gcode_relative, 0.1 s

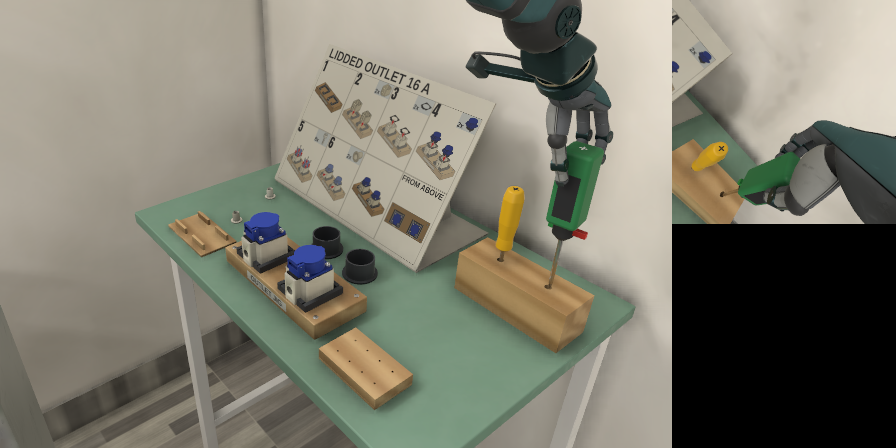R 105 -750 260, -13 -5 -99, 23 -97 2, 36, tips 14 20 124, 23 70 126, 5 72 126. Base. Camera -371 -174 608, 75 -38 -54, -44 -90 1

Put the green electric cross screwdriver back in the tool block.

G91 G1 X0.1 Y-0.4 Z-2.4 A0.0 B0.0 C0.0 S21.5
